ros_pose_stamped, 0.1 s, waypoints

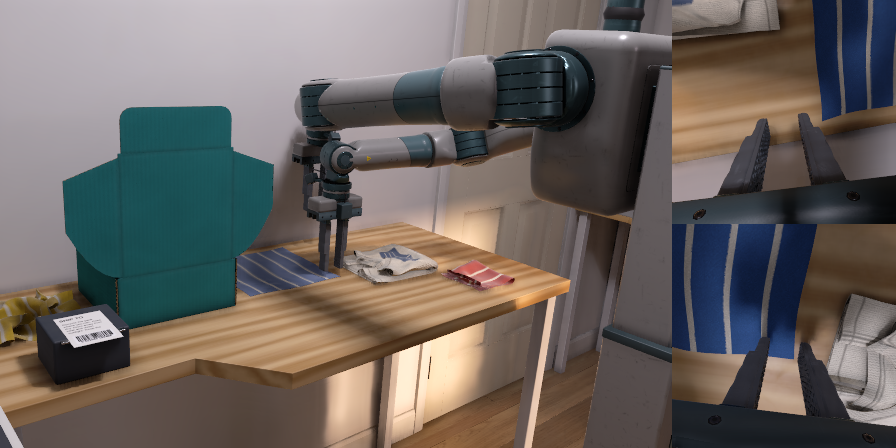R 592 161 29, 0 1 -100, -5 -100 -1, 34. L 770 74 123, 3 0 -100, 9 100 0, 34. Base. Camera -501 1140 547, 71 -64 -27, -66 -75 6
right_pose: {position: {x: 0.5921, y: 0.1615, z: 0.0292}, orientation: {x: -1.000, y: 0.027, z: 0.001, w: 0.007}}
right_gripper: {position: 0.0337}
left_pose: {position: {x: 0.7696, y: 0.0743, z: 0.1226}, orientation: {x: 0.044, y: 0.999, z: -0.001, w: 0.017}}
left_gripper: {position: 0.0339}
base: {forward: 0.0000, left: 0.0000, turn_left: 0.000}

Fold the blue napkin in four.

right_pose: {position: {x: 0.5911, y: 0.1620, z: 0.0173}, orientation: {x: -1.000, y: 0.023, z: -0.002, w: 0.007}}
left_pose: {position: {x: 0.7691, y: 0.0745, z: 0.1224}, orientation: {x: 0.039, y: 0.999, z: 0.000, w: 0.018}}
base: {forward: -0.0006, left: -0.0006, turn_left: 0.000}
